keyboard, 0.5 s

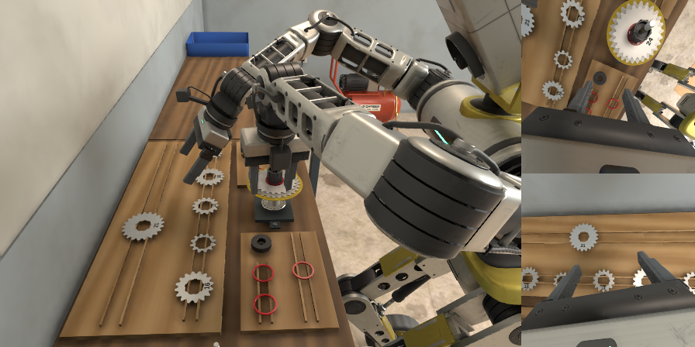R -157 426 658, -57 82 -9, -24 -6 97, 101. L 25 390 532, -4 99 15, 98 0 22, 55. Base. Camera 554, 1 57 82, 100 -1 0

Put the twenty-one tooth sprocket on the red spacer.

R> a59 f44 s73 k4 e9 j6 L> a9 f71 s80 i4 j1
